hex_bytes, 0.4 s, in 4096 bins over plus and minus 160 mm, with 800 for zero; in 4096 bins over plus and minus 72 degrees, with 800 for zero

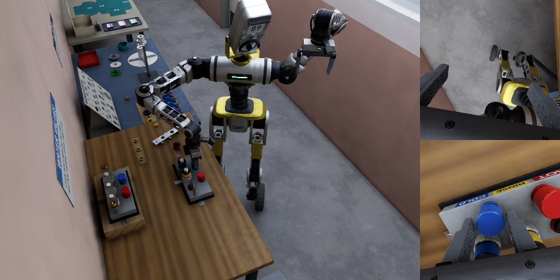R -102 1162 1042, 0 100 0, 28 0 -96, 44. L 389 716 1122, 0 100 0, -99 0 14, 110. Base. Camera 2097, -2 70 72, 100 3 0

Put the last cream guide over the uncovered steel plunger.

8017FD5BD800800800996800800800800800800000800800800
